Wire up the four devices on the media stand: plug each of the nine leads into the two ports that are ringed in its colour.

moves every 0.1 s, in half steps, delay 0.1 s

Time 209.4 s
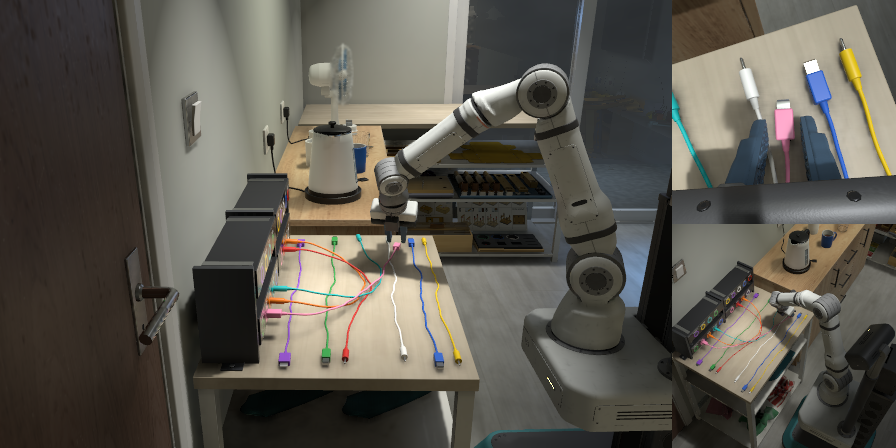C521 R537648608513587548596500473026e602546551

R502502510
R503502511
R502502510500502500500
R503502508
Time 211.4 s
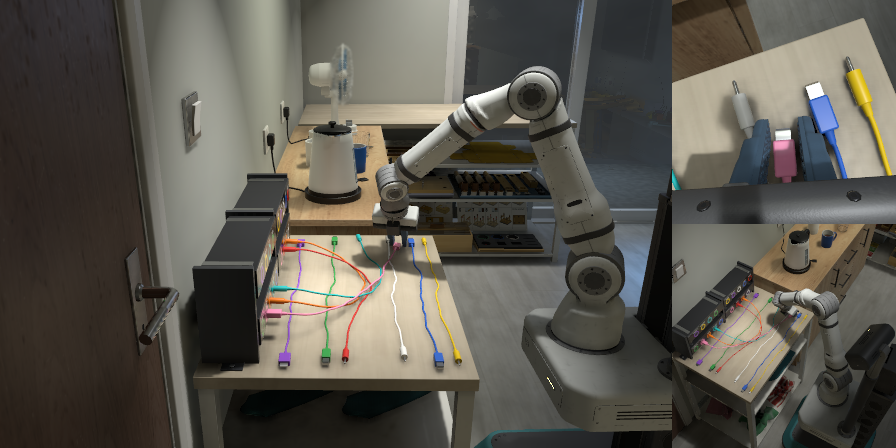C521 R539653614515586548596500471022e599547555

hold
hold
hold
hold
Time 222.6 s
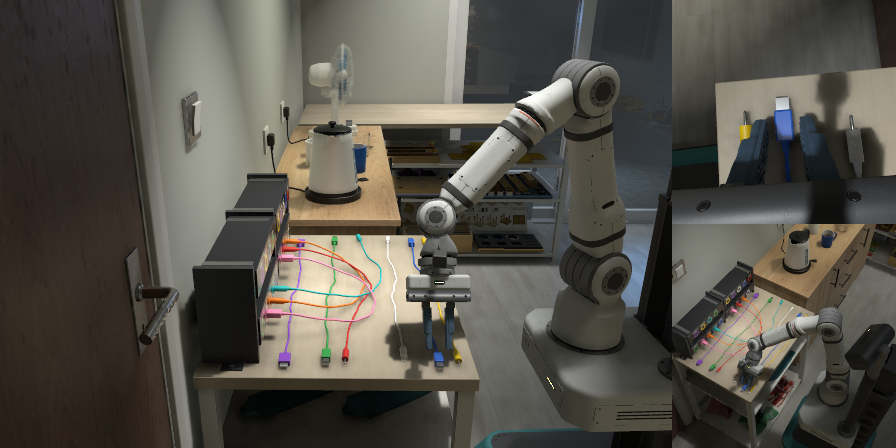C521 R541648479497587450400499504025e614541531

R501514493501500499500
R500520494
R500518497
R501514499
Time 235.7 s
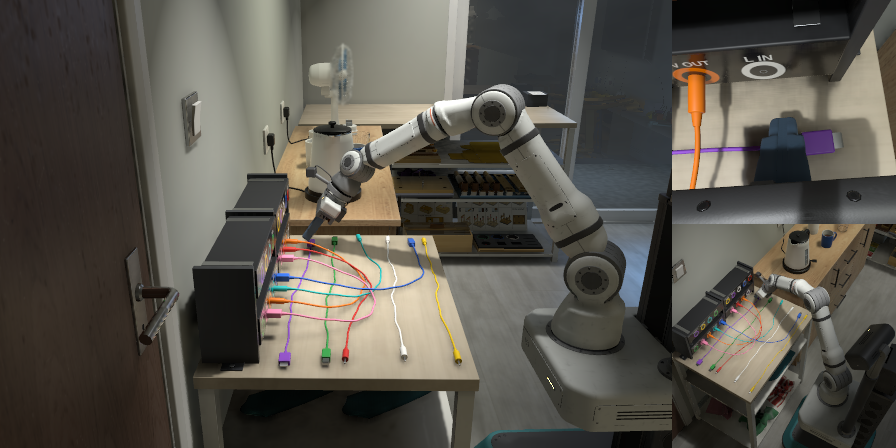C521 R478647610442582502503500600000e584558567

hold
R504494501499510499530
R510490504498520496500
R514488505500528494500
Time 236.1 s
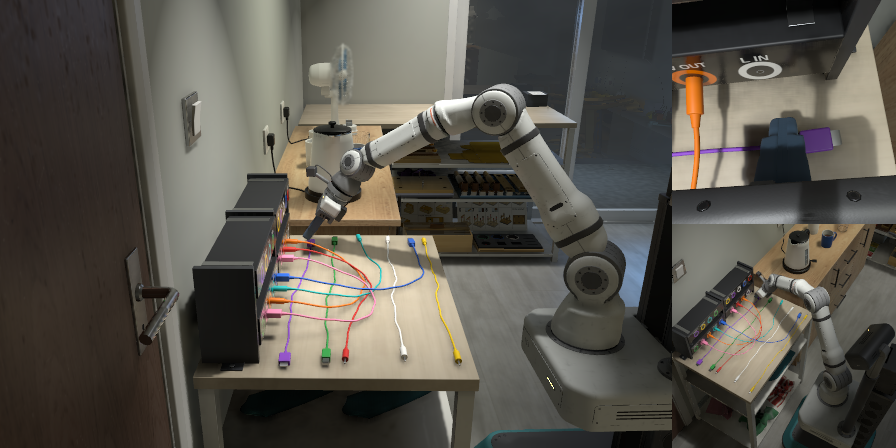C521 R478646610443582504508501600000e585558567

R514488505498534493500
R516488503497538492500
R516486506497538492500
R512488505495538493500
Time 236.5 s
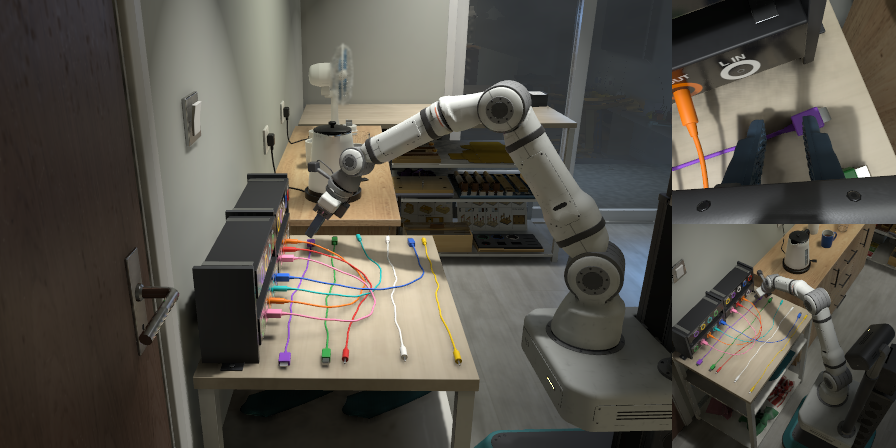C521 R482643611450585516533501594030e587555563

R509490505495538493500
R507494504494538492500
R503494503493538493500
R496498502494538495500
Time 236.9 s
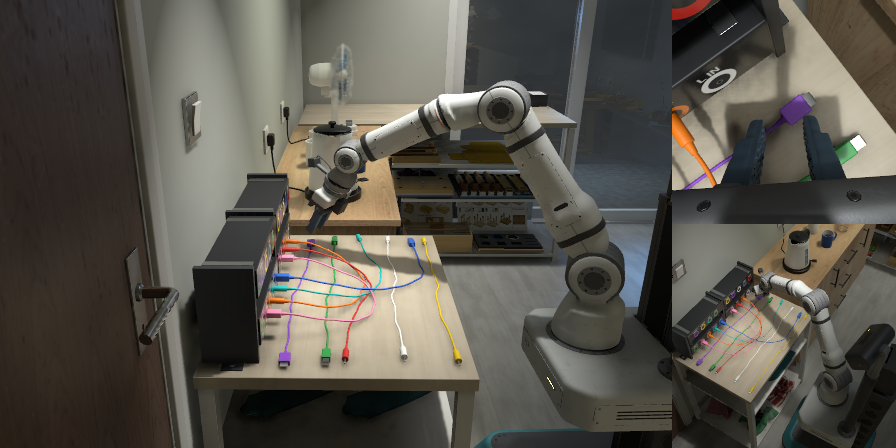C521 R484642612461589525558503582030e586555561

R490502502494538495500
R486506501494538495500
R487508502493538496500
R492508503493538496500
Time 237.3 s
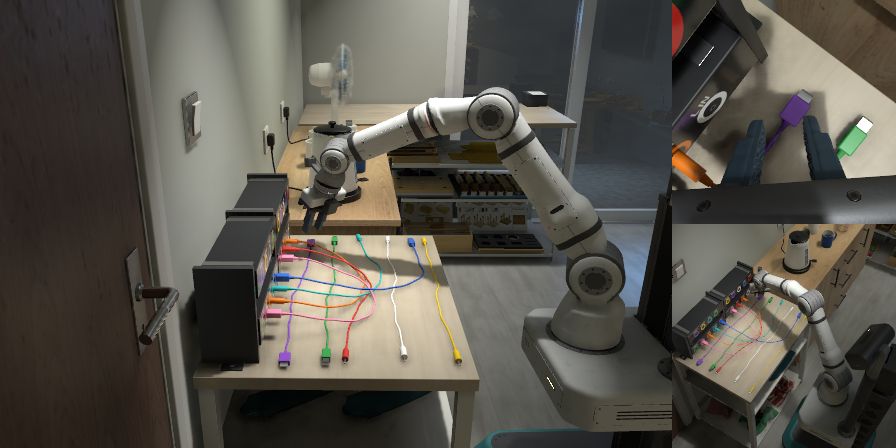C521 R481642612472591530578503562030e580559561

R493510505491538498500
R494512503491538498500
R497512506491538498500
R499512507491538498500
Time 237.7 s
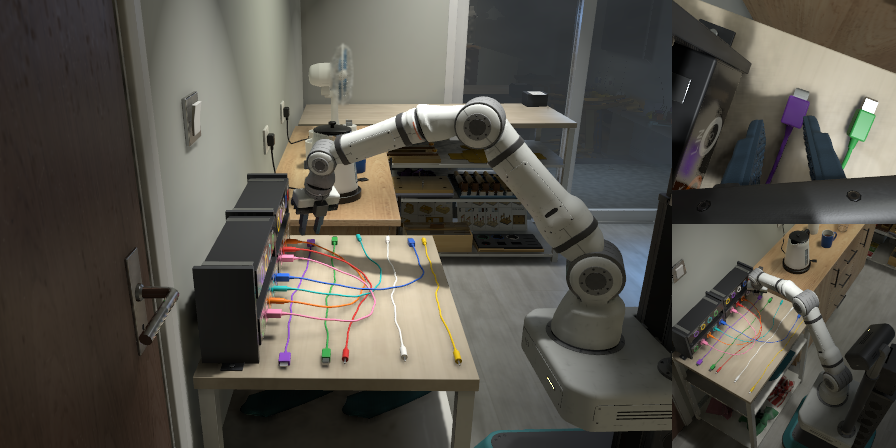C521 R480645613483594531593505537030e574564562

R500512508493536499500
R502512507492534500500
R503512506492532500500
R502508504494526500500
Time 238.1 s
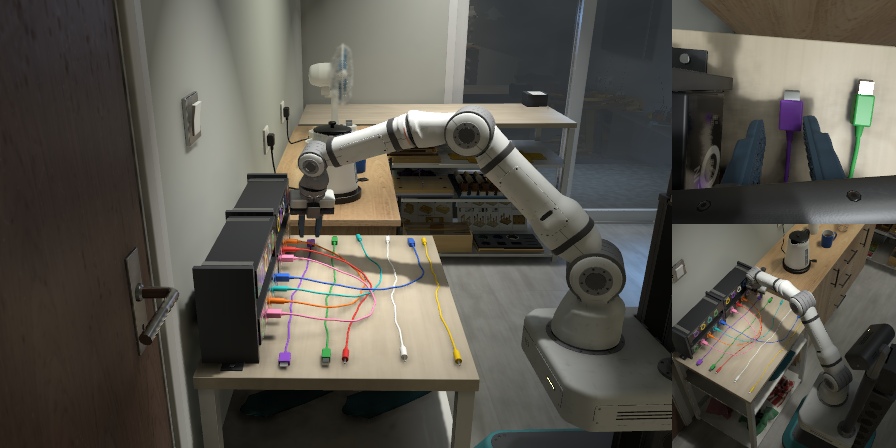C521 R480647615491596528599506511030e570568564

R500506503497518500500
R501502501
R501500501
R500498500500500500500
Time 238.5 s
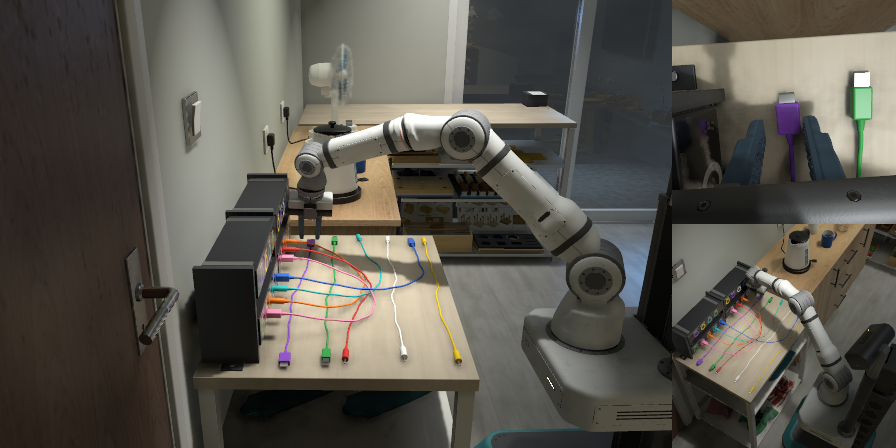C521 R481648615494596527600506499030e568571565

R500500500
hold
R503502503
R503506506499500499500
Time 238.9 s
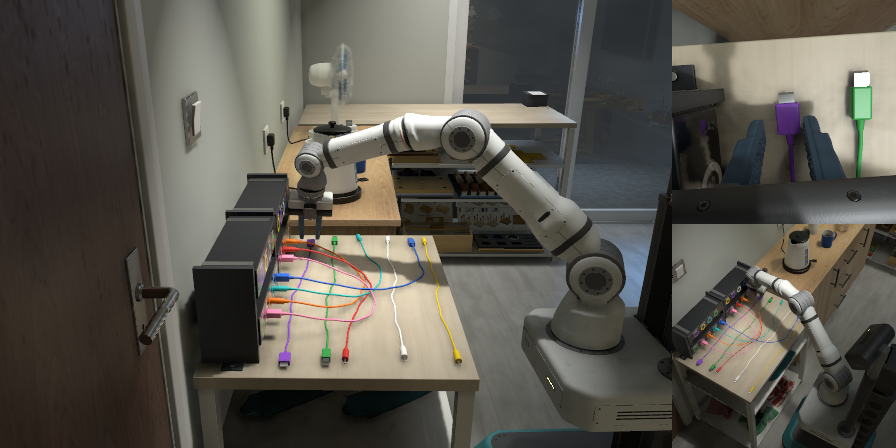C521 R481649615494596527600506499030e568571565

R503508506
R502510504499500499500
R503510503
R500510503
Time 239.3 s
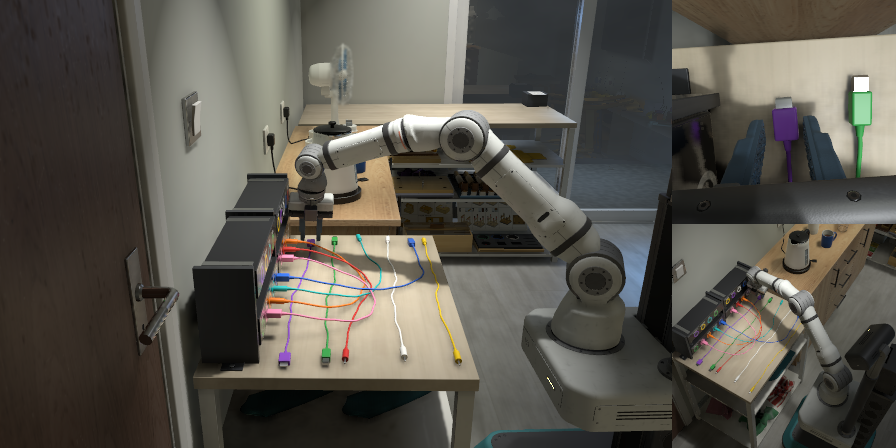C521 R481650616495597526600505499030e567571566

R501510501
R500510500
R500510500
R500512500
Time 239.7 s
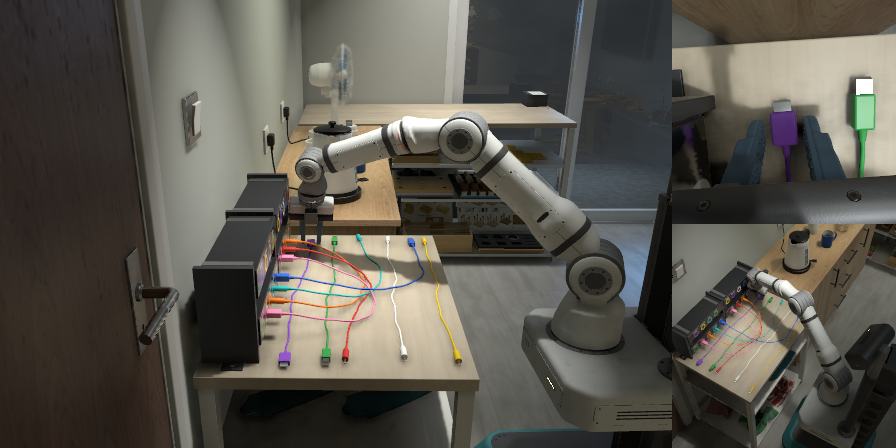C521 R481653617495597526600505499030e567572566

R500512500
R500510500
R500500500
hold
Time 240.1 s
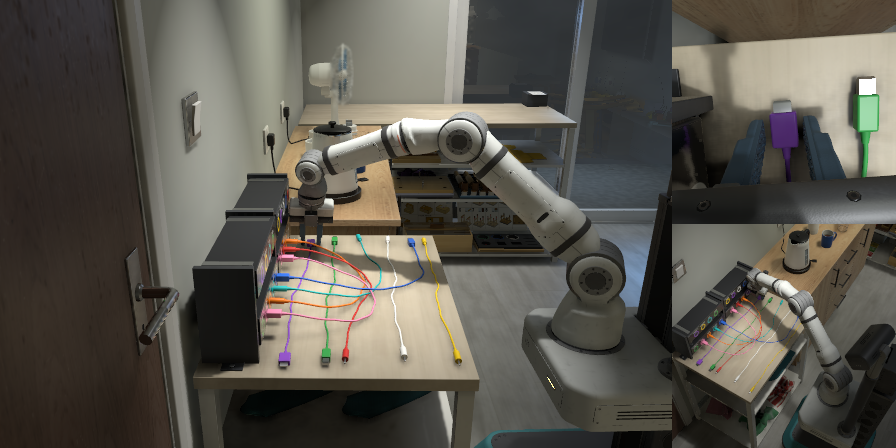C521 R481654617495596526600505499030e567572567

hold
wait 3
R500500500500500500470
hold
hold
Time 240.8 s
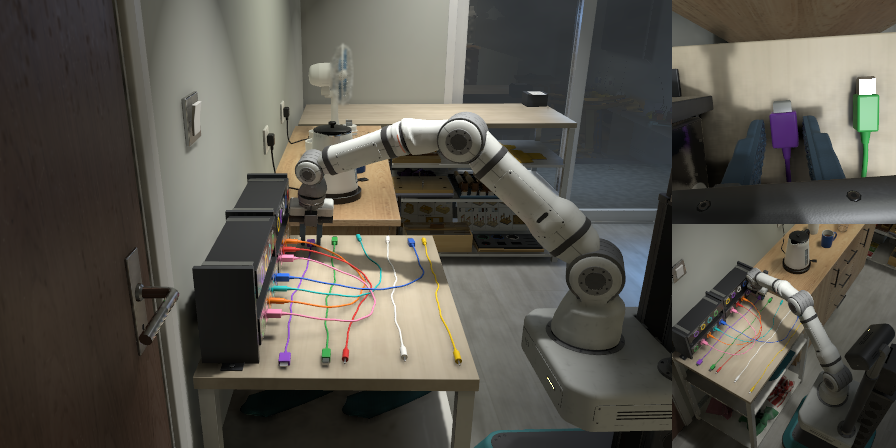C521 R481654617495597526600505499025e567572567

hold
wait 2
R503494500500498500500
R506480500500492500500
R511460497500484500500
